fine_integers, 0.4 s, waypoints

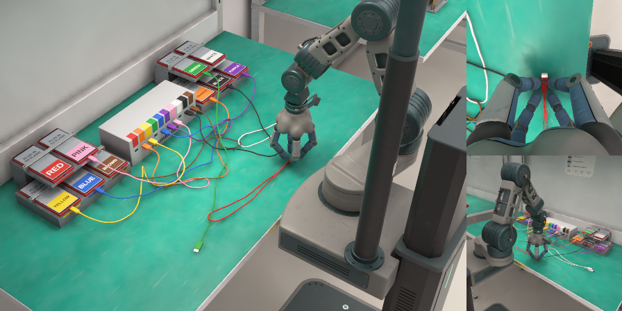R 302 -135 30, 0 0 -100, -62 79 0, 25, tips 0 -22 157, 22 0 157, 0 22 157, -22 0 157. Base. Camera -368 1107 1201, 44 -63 -64, -82 -58 0
30176,-13501,2976,10275,-29673,-2,2464,0,-2206,15747,2168,0,15716,0,2158,15714,-2186,0,15729,0,0,0

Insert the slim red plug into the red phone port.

30432,-11464,6732,10280,-29676,0,12013,0,-7356,15764,7374,0,15745,0,7370,15746,-7362,0,15756,11,0,3
